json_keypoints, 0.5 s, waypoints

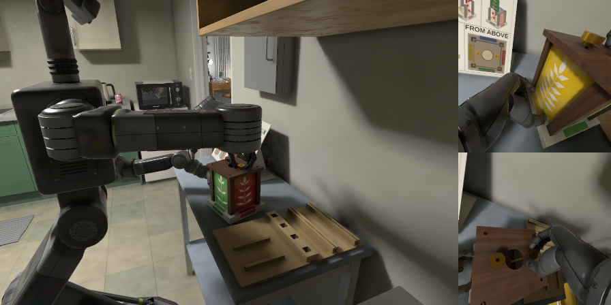R 466 -65 191, -1 0 -100, 90 -44 -1, 22, tips 14 28 124, 24 66 125, 6 64 125, -10 42 56, -22 42 51. L 448 50 38, 13 -76 -64, -99 -17 -1, 38, tips 17 -10 124, 16 -83 126, 6 -44 73, -10 -40 65, -21 -39 58. Base. Camera 94 -794 540, 38 86 -35, 91 -42 -2
{"right": {"points": [467.1, -64.8, 311.0, 447.3, -55.5, 191.2, 484.8, -74.0, 190.8], "thumb": [14.5, 28.1, 124.0], "index": [23.7, 65.7, 125.2], "middle": [5.8, 64.2, 125.2], "ring": [-9.7, 42.1, 55.8], "little": [-21.9, 42.0, 50.8]}, "left": {"points": [432.3, 141.1, 114.4, 419.8, 45.5, 37.4, 476.9, 55.3, 37.7], "thumb": [17.1, -10.3, 124.4], "index": [16.2, -82.9, 125.7], "middle": [6.3, -43.6, 72.9], "ring": [-9.7, -40.0, 65.2], "little": [-21.4, -39.5, 58.3]}, "base": [0.0, 0.0, 0.000]}

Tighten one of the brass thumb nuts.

{"right": {"points": [466.1, -65.3, 311.3, 444.3, -79.5, 191.5, 486.4, -52.2, 191.1], "thumb": [14.5, 24.0, 124.1], "index": [23.7, 68.7, 125.1], "middle": [5.8, 70.0, 125.2], "ring": [-9.7, 41.1, 59.8], "little": [-21.4, 40.5, 53.8]}, "left": {"points": [431.4, 139.4, 111.2, 417.5, 44.1, 33.6, 476.6, 54.3, 33.7], "thumb": [15.0, -8.9, 124.4], "index": [15.1, -83.8, 125.6], "middle": [6.3, -43.6, 72.3], "ring": [-9.8, -39.9, 65.2], "little": [-21.3, -39.5, 58.1]}, "base": [0.2, 0.3, 0.001]}
